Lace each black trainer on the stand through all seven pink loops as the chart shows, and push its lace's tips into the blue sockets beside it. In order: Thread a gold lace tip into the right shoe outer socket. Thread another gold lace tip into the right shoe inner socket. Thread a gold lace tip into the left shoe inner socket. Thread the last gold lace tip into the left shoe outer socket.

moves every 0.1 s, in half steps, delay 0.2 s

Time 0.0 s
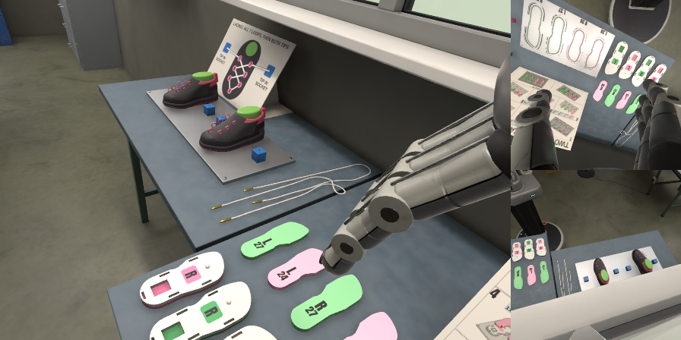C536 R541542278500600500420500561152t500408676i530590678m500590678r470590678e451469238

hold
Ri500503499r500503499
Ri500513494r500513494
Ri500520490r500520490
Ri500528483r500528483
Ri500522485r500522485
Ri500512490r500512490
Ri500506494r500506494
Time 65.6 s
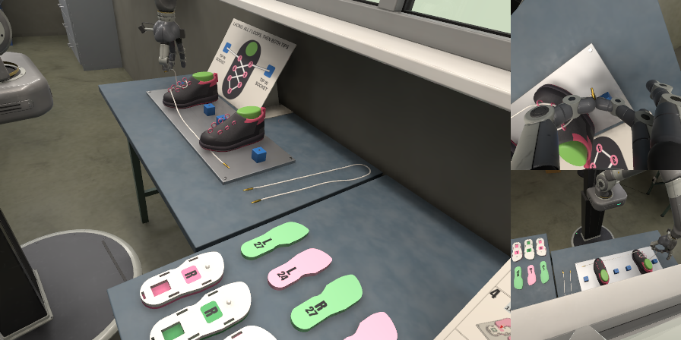C536 R425609555489599501504500600000t500488655i530595676m500508662r470595676e389481489

R471568482517490543500t500506499m500486490
R477564484514492533500t500503500i500502500m500490493r500502500
R483552489510494521500t500501501i500506498m500493495r500506497
R492536495507498512500i500510495m500494495r500511495
R498522498i500511494m500493495r500511494
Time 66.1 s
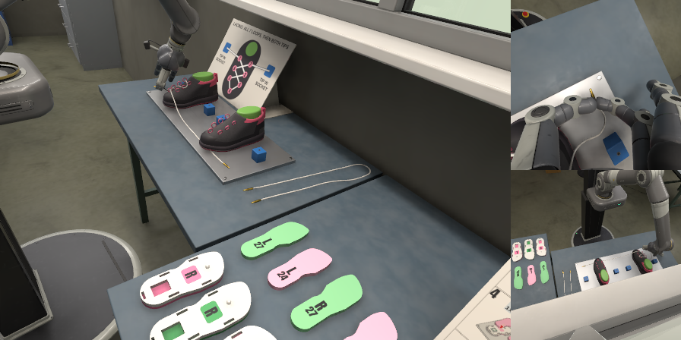C536 R418625551456589511496486599000t500489655i530598675m500508662r470597675e410493485

R498512498i500506496m500492494r500506497
Ri500498501r500497501
R500502500i500493504r500493504
Ri500492504r500492504
Ri500493504r500493503
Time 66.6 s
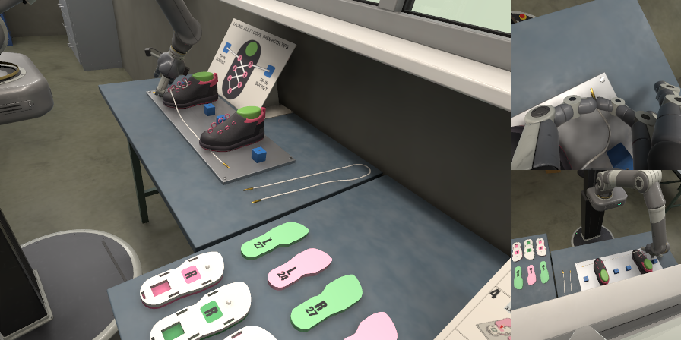C536 R417629550454588512496484599000t500489656i530603672m500508662r470603672e413496485

Ri500496502m500493495r500496502
R500498500i500501499m500497498r500501500
Rt500499500i500504498m500501500r500504498
R500498500t500498500m500502500
R500496500t500493501i500509495m500509499r500509495
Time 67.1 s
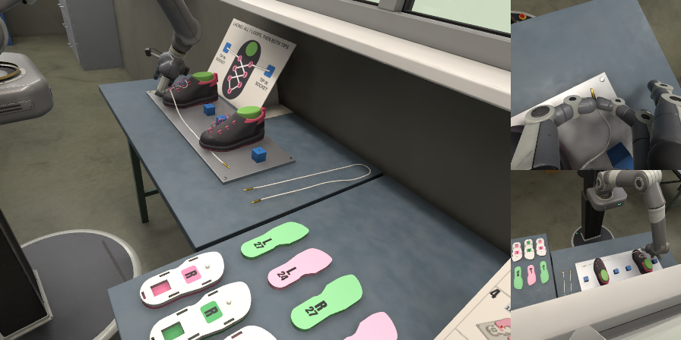C536 R417629550454588512496484599000t500489656i530599674m500509662r470599675e413496485

R500490498498500502500t500493501i500515491r500516490
R502484498494500504500i500516489m500507499r500519488
R508486497487498511500t500497501i500515490m500502499r500516489
R512492493479498518500i500511492r500510492
R510498495483498513500i500507494r500505496
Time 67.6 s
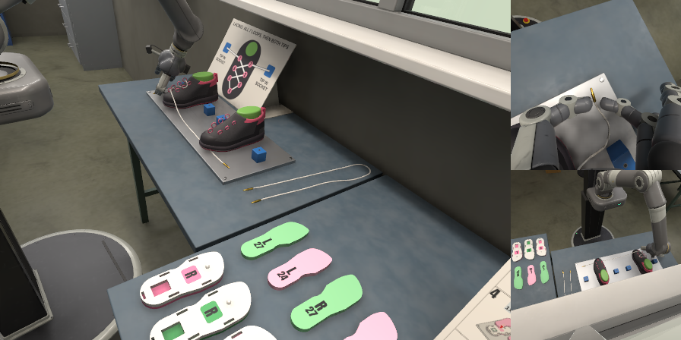C536 R418625550451587507496489599012t500482657i530617663m500517661r470619662e413497486

Ri500503497r500503497
Ri500503498
hold
Ri500504496
R500500500500492498500r500503497
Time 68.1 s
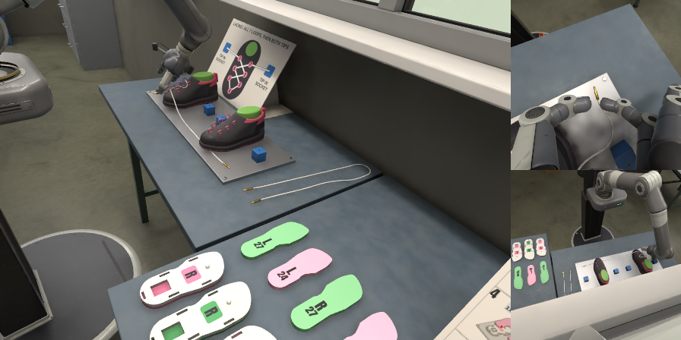C536 R419625549446584501496497600013t500481657i530623658m500517660r470621660e414501488

R498498502502480496500r500503497
R496500504502462494500
R494500506502446494500r500503497
R493502509502436496500r500503497
R492506507502434498500r500503497
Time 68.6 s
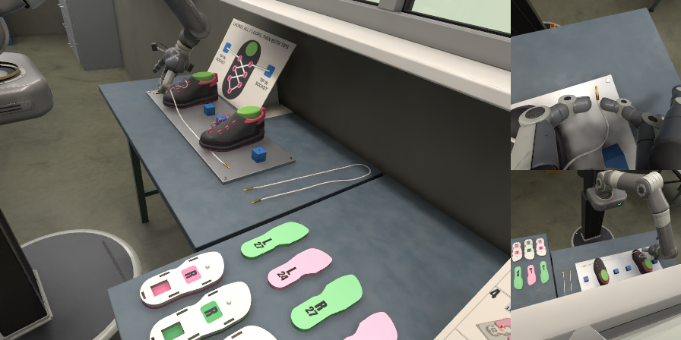C536 R418625550451586488468496595013t500481657i530625656m500517660r470619662e412504492

R492510505500440502500r500507494
R492514503496450504500
R494516502496468502500
R496514500498484500500r500503497
R500510498
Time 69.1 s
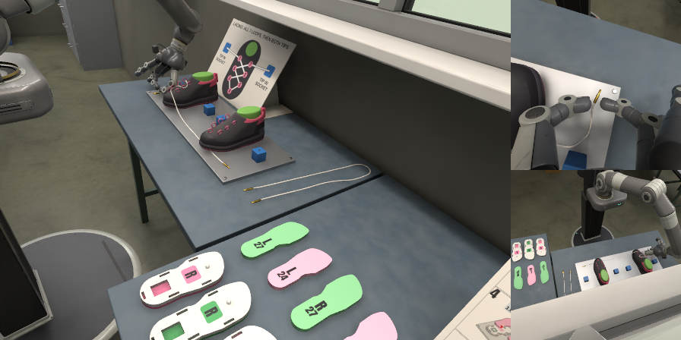C536 R417628550461585465427495568013t500481657i530625656m500517660r470624658e408513501

R500506498500498500500
hold
Rt500500501
hold
hold
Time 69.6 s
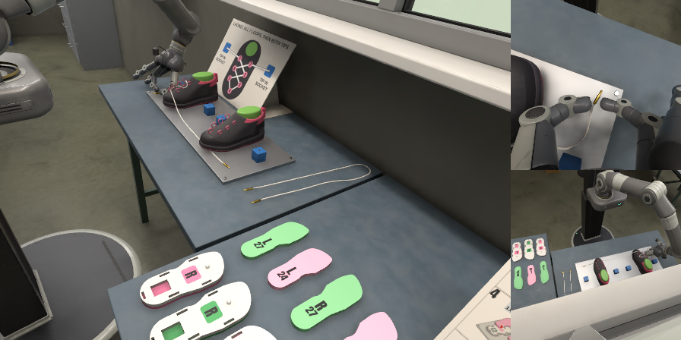C536 R417629550463585463424495565012t500481657i530625656m500517660r470624657e408514502

hold
R498502500t500504501m500495500
hold
Rt500504501m500495500
R498504498t500504500m500494499
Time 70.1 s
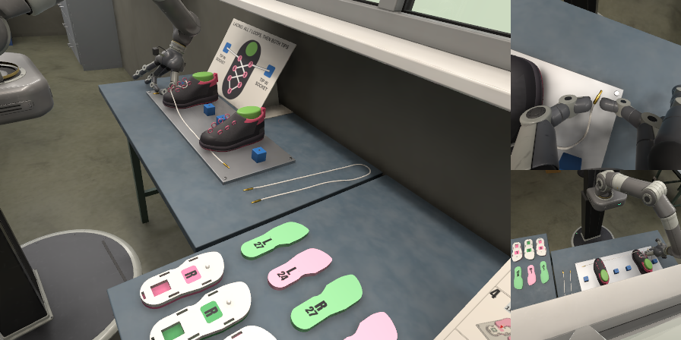C536 R417629550463585463424495565007t500484658i530625656m500514660r470625657e408514502

hold
R496502498t500503501m500495500
R496502500t500500501m500500501
R498502500t500501499i500498502m500495497r500498502
R498498500t500504497i500493506m500491494r500493506
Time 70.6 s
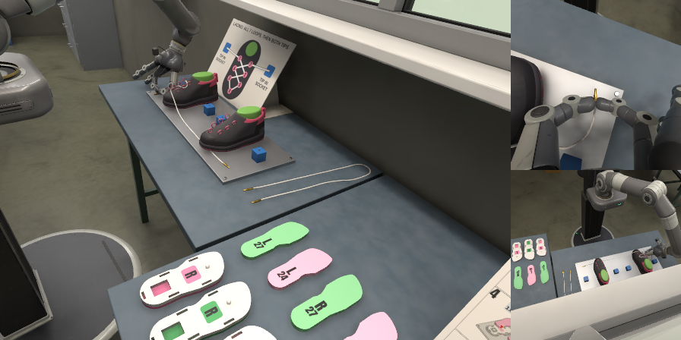C536 R417629550463585463424495565000t500487658i530625656m500509661r470625657e408514502

R500492500500502500500t500506495i500493506m500487491
R506480502499508490500t500505496i500492506m500489493r500492506
R514468503496516478500t500504498i500492506m500492496r500492506
R523458506497528460500i500492506m500493496r500492506e452436499
R532454506498540444500t500505498i500492505m500492496r500492505
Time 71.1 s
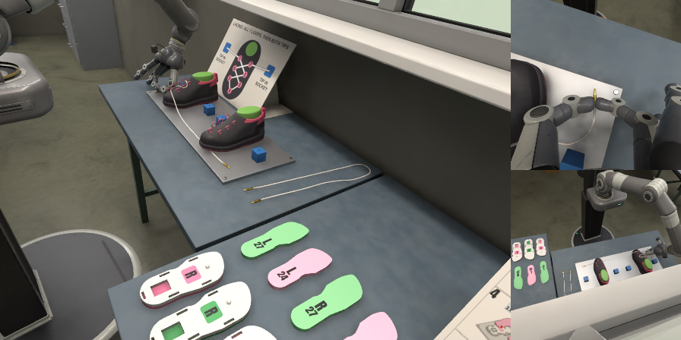C536 R418625550467588465429502570000t500486657i530616664m500508660r470615664e405509501

R535452510502548438500t500506497i500492505m500491495r500492505
R537460513505550435500i500492505m500489494r500492505
R540472521509550435500t500507496i500492505m500488493r500492505
R538482529516550437500t500508495i500492505m500487492r500492504
R536490533520548440500i500493504
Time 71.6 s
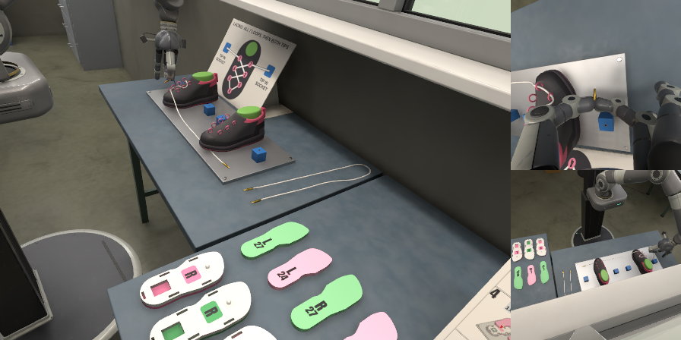C536 R429615554508596473477528593000t500487658i530604672m500508660r470603672e385492501

R534494534524546442500t500509495m500486492r500496502
R532500530524538448500r500496502
R528506524523530458500
R521508515516518473500
R512510505507508485500
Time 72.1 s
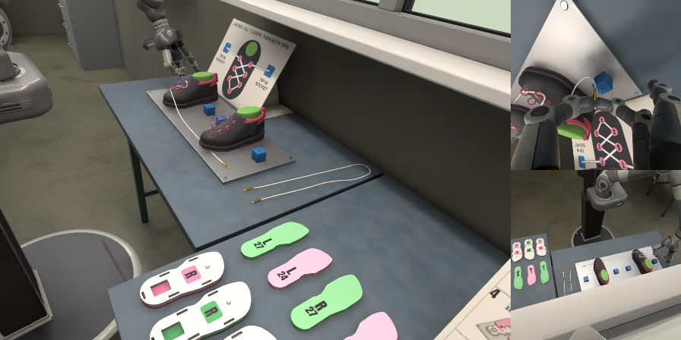C536 R439613563545588482527506596000t500487658i530597676m500508661r470596676e366494508

hold
R502504500i500499500m500487492
Rt500506496m500491494r500499500
Rt500504497i500498500m500494496
Ri500498501
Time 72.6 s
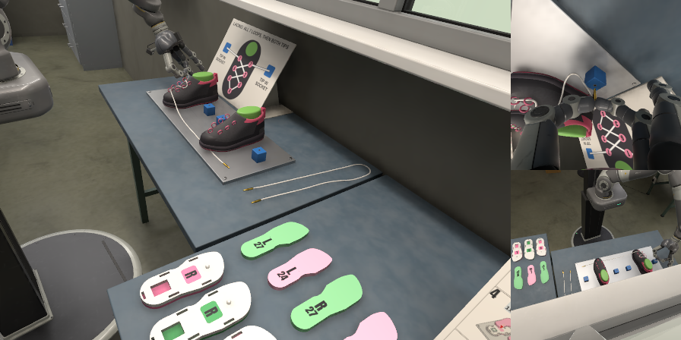C536 R441615563549585483531501595000t500487658i530596676m500508661r470594677e364496509

R502502498504500498500
R504506496508502497500r500501500
R504508496508502497500
R508510497508502497500
R508510497
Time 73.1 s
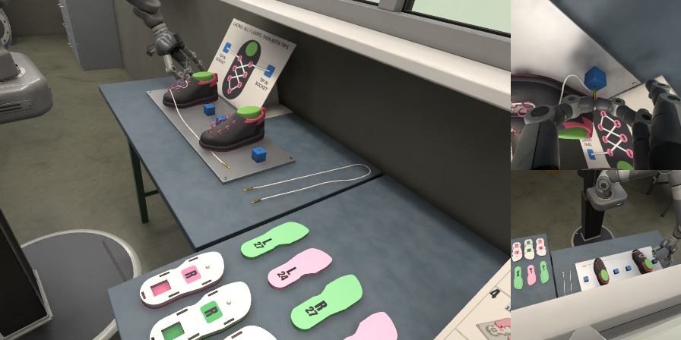C536 R442616563551585486532496595000t500487658i530594677m500508660r470595676e363495509

R508508495
R504506498
R498508500500500498500
R492508503495500484500i500500499m500493496
R490506505487500465500t500504498
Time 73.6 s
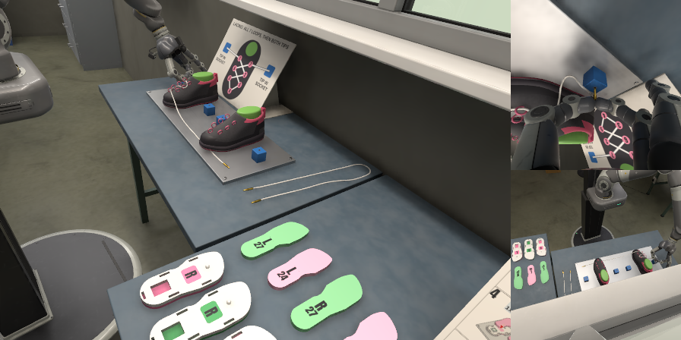C536 R443618562552585488532494594000t500487658i530594677m500508661r470595677e363496510

R486502507487500463500m500492496
R484502507492500474500t500506497i500501500m500491495
R492502503497500484500m500490494
R492502501t500507496m500488493
R492502503t500508495m500487492
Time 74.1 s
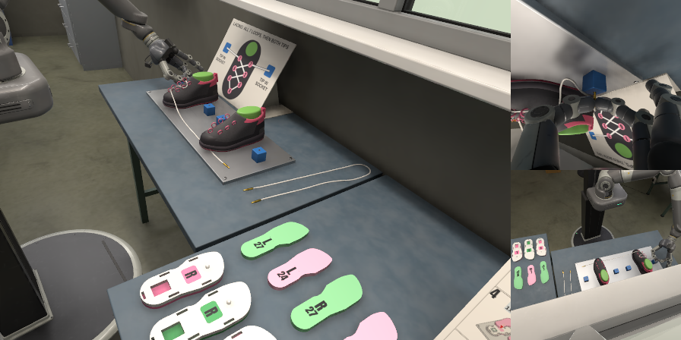C536 R441619563570569482531493595000t500487658i530595676m500508661r470595677e346507516

Rt500509495m500486491
hold
hold
R500502500
Rt500511493i500501500m500482488r500501499
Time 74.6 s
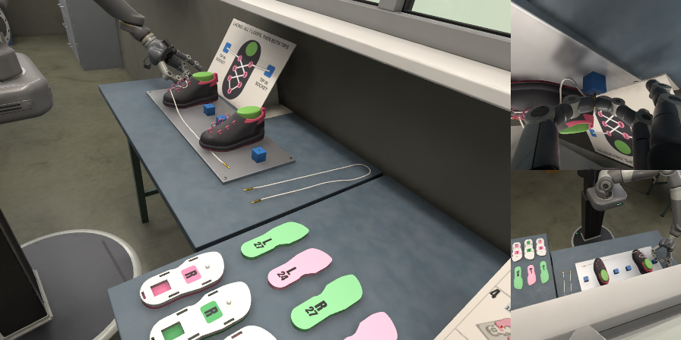C536 R440619564571568482531493595000t500487658i530595676m500508661r470595677e345508516

Rt500512492m500481487r500500499
R502502500i500499500
Rt500510494m500484490r500499500
R500502500
R500504500t500511493m500482488
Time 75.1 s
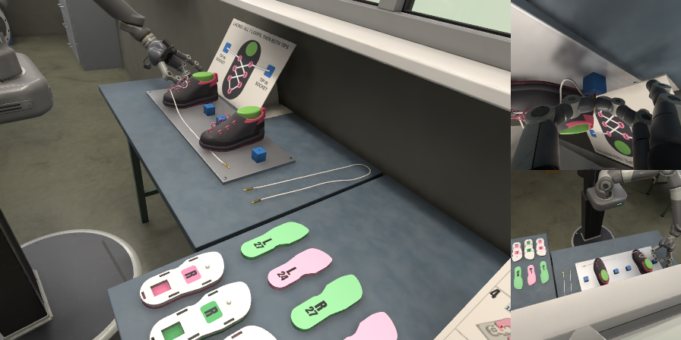C536 R440619563571568482531493595000t500487658i530594677m500508661r470594676e345508516

R502506500
R502508500t500509494m500486491r500499501
R500508500t500510494m500484490r500500501
R500510500t500511493m500482488
R502512500t500512492m500480487
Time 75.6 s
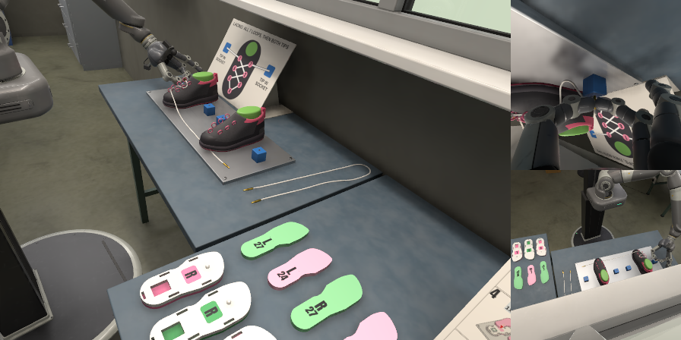C536 R440620563571568482531493595000t500487658i530594676m500508661r470594677e345509517

R502512500t500513492m500479486
hold
Rr500500499
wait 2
R500508500t500508495m500487492r500501500
R500506500t500501499m500497499r500500501
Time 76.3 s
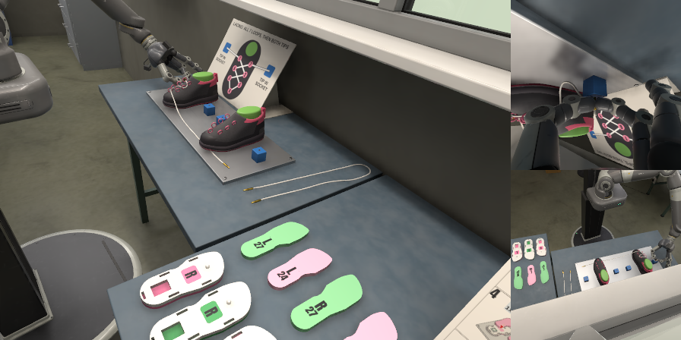C536 R440621563571568482531493595000t500487658i530594676m500508661r470594676e345509517

R500504500t500499500m500501500
R502502500t500497500m500503500
R502496500t500496500m500504500r500499500
R500492500500500500500t500492501i500506497m500508500r500505497
R500488500t500495501i500518491r500516491
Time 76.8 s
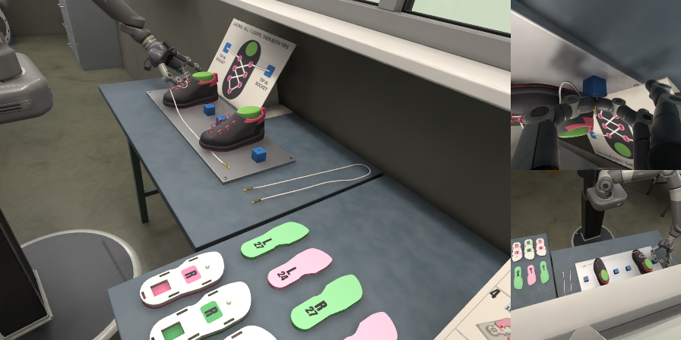C536 R440621563571568482531494595002t500485658i530594676m500511661r470594677e345509517

R500488500t500497500i500520489r500520489
Ri500519488r500520488
Ri500514490r500515489
Ri500510492r500510491
Ri500506495
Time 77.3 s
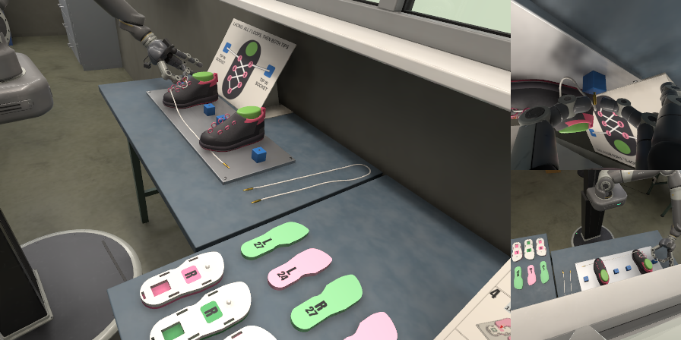C536 R440619564571568482531494595013t500481658i530618663m500517661r470619662e345508516

Rt500504500i500504497m500495499r500506495
Rt500505500
Rm500495499
Rt500504500m500495500r500503497
Rt500504500m500496500
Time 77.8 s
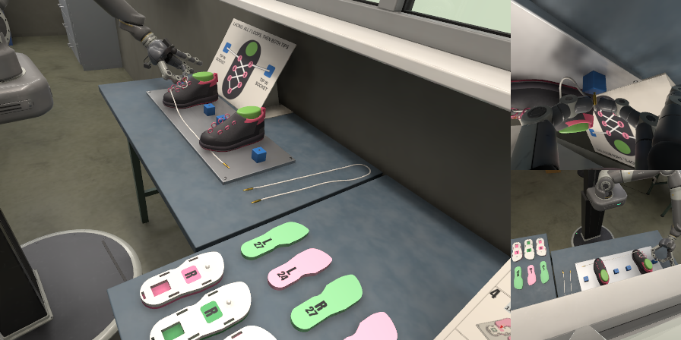C536 R440619564571568482531494595005t500484658i530623658m500513660r470623658e345508516

Rm500496500
Rt500504500m500497500
Rt500499500m500499500
Rt500504497i500500499m500492495r500501499
Rt500508494i500496503m500485490r500498502
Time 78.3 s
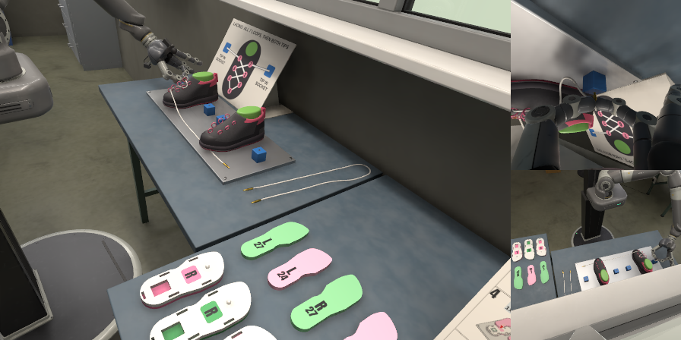C536 R440619563571568482531494595000t500487658i530623659m500509660r470621660e345508516

Rt500512492i500493506m500481487r500494505
Ri500493505r500492506
Rt500513492i500495504m500480487r500492506
R500504500i500495503r500493505
R502506500i500494504r500493504
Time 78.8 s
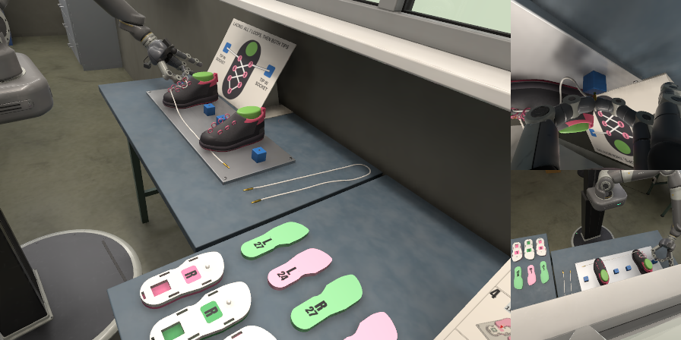C536 R440619563571568482531494595000t500487658i530612667m500509660r470613667e345508516

R500510500r500494504
R500514500i500494503r500495503
R500516500r500494503
R500518500i500496502r500496502
Ri500494503r500496502
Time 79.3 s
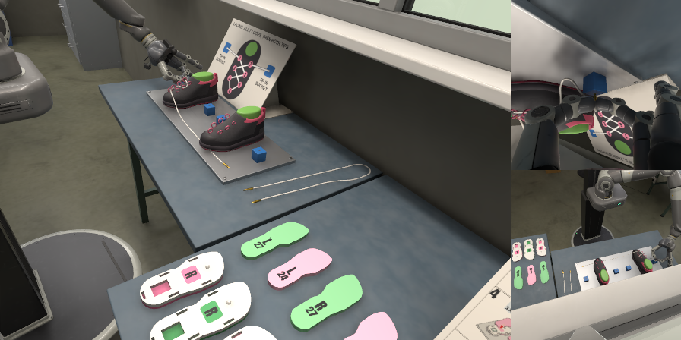C536 R440620563571568482531493595000t500487658i530603672m500509660r470604672e345509517

Ri500494503r500496502
R502506500
Ri500496502r500497501
Ri500497501r500497501
hold
Rr500497501
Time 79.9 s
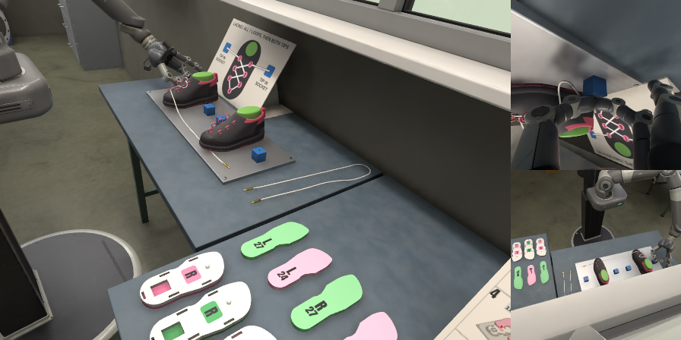C536 R440621563571568482531494595000t500487658i530595676m500508660r470597675e345509517

hold
Rt500509494m500486491r500499500
R502502500t500503499m500495498r500501500
R502500500t500499500m500501500
Rt500497500m500502500
R502498500t500496500m500504500
R498496500t500495500i500502499m500506500r500502499
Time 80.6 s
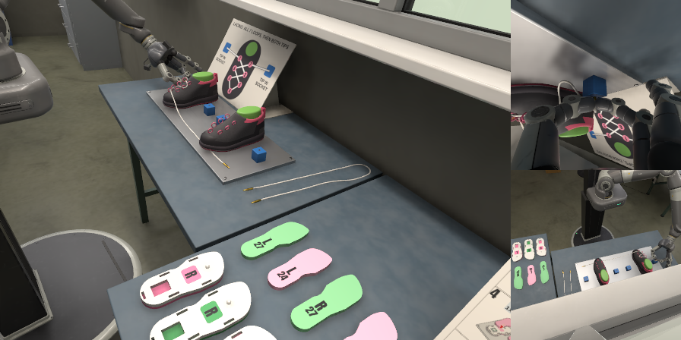C536 R440621563571568482531494595000t500487658i530595676m500509660r470596676e345509517

R492494501t500495500i500515492m500507500r500515491
R488488499504504500500t500497500i500517491r500517490
R491482491510510499500i500516490r500516490
R504470468524526498500i500515489r500514490
R518456447538542497500i500513490r500512491
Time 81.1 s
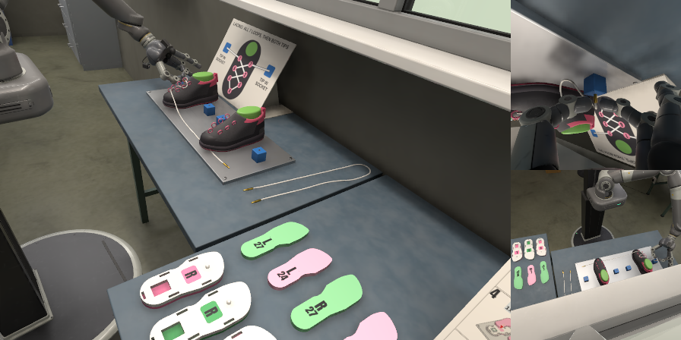C536 R438618563570568482534490593012t500481658i530610668m500516660r470611667e344506515

R529446426548556495500i500509493r500509493
R536442415554566494500i500506496r500505496
R538444413556570494500
R538446413556572492500r500502499
R536456413556572492500
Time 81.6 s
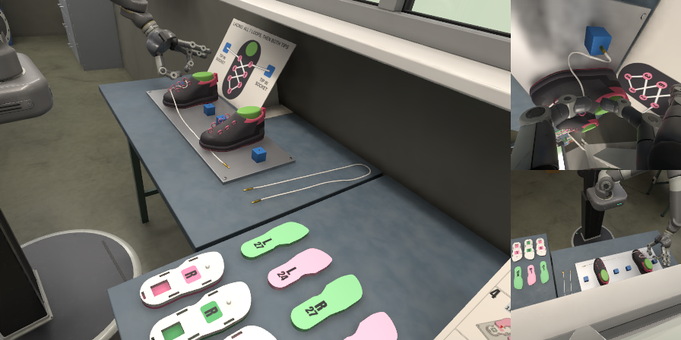C536 R446604543563575479573452548013t500481658i530624657m500517660r470624658e344491506

R534470415556570492500
R534484419557570490500
R532494421557570490500r500501499
R531498422558572492500
R532498419558574494500
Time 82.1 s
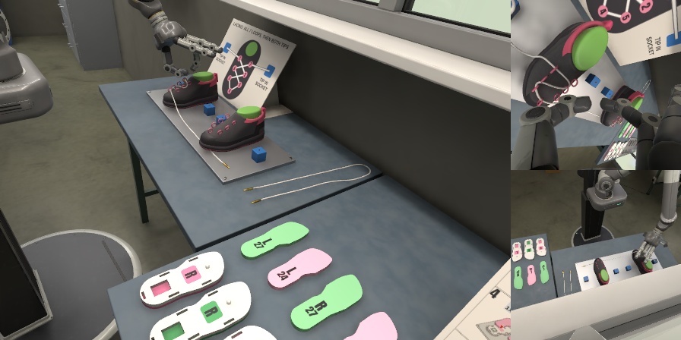C536 R455597520555581482572442462013t500481658i530625657m500517660r470623658e346481497

R532498421558572496500
R531498422556574498500
R531498422554576500500
R531500422552576500500
R531500422552576502500
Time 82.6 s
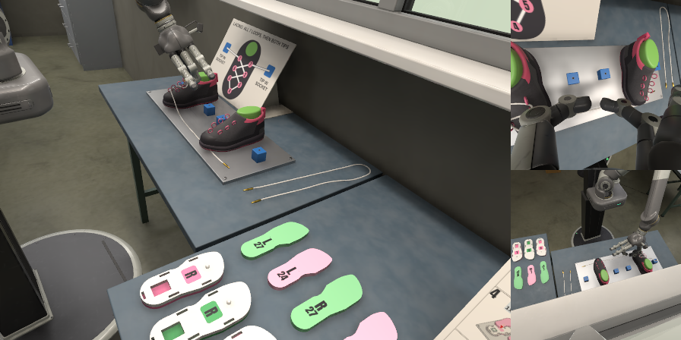C536 R464597498548587491517481403013t500481658i530625657m500517660r470623658e357472488

R531498422550576504500
R532498421549578507500
R531498424549580509500
R531498424547580511500
R531500424541574511500
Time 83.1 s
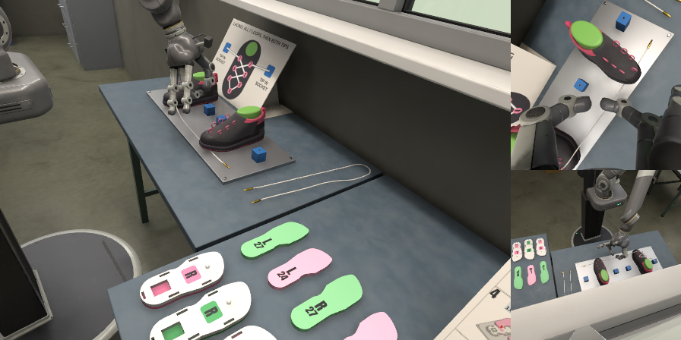C536 R472597476541591502443527422013t500481658i530625657m500517660r470623658e373465474

R529512428527560510500
R529526430509544509500
R530542436484518507500
R530556440466496506500
R528564440456486507500
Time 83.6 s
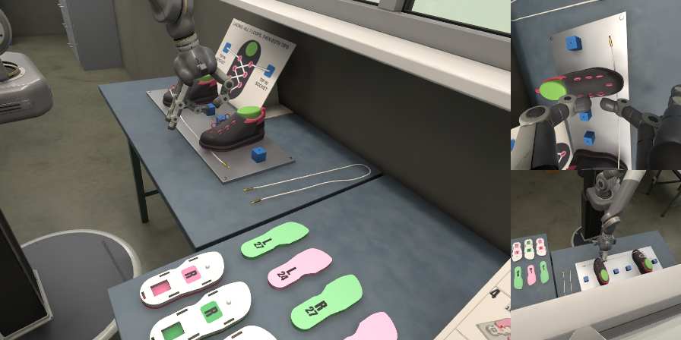C536 R481602456533594498412531464013t500481658i530625657m500517660r470623658e387470476

R528568440453482509500
R526566444453482509500
R525558450459484509500
R518542465469486508500
R510526477480490505500
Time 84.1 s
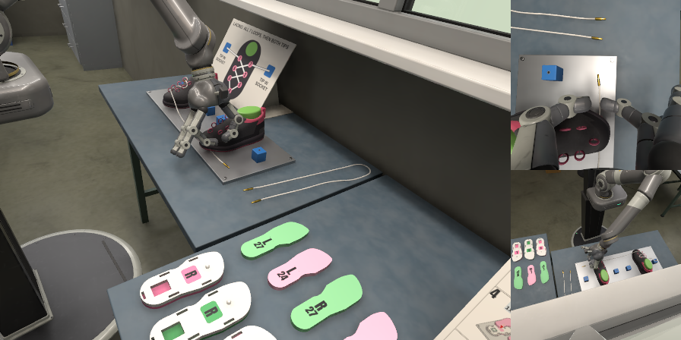C536 R488620439527590465417504445013t500481658i530625657m500517660r470623658e399498498

R503512490490496501500
hold
hold
hold
R502508498500496502500
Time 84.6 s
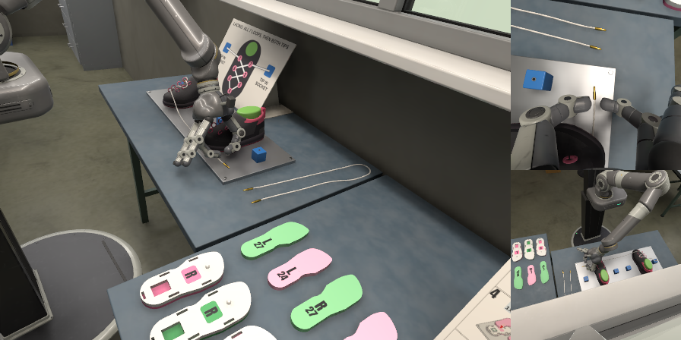C536 R489623436527586458419496441013t500481658i530625657m500517660r470623658e400505502

R502518496502492502500
R504522494502492500500
R502522494502494500500
R500516498
R500508498500498500500
